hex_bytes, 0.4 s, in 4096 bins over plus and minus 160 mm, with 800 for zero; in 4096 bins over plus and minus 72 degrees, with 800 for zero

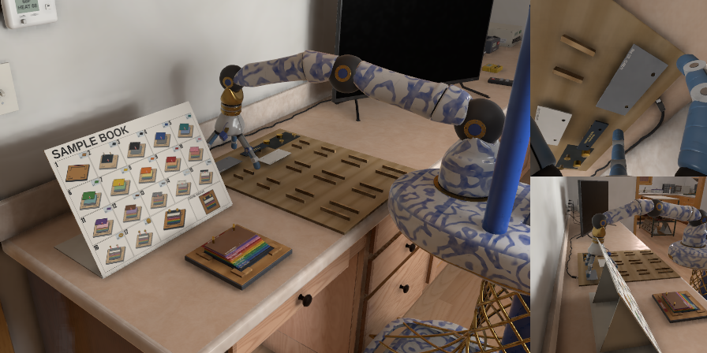R -108 681 1482, -8 99 8, -77 -11 63, 142, tips 0 -112 126, 69 40 147, -70 40 147. Base. Camera 1492, 0 45 89, 100 -1 0

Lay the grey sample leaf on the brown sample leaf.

8037DD939800800800000800800800800800800800800800800800800
